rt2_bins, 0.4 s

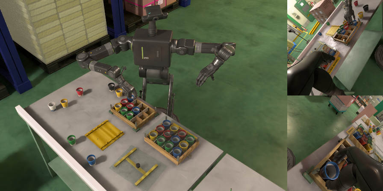R 353 -115 922, 0 0 -100, 33 95 0, 57, tips 15 10 125, 24 83 125, 6 83 125, -10 41 64, -22 40 57. L 352 399 1118, 0 0 -100, -50 87 0, 96, tips 15 12 123, 21 -106 124, 4 -106 125, -13 -107 122, -28 -104 102. Base. Camera 1808 300 2265, -73 -16 -66, -18 98 -4

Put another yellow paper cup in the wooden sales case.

0 141 70 146 128 128 102 102 128 128 128 128 128 128 128 128 128 128 128 129 128 128 129 128 128 128 128 128 128 0 128 128 128 128 128 128 128 128 128 128 128 128 128 128 128 128 128 128
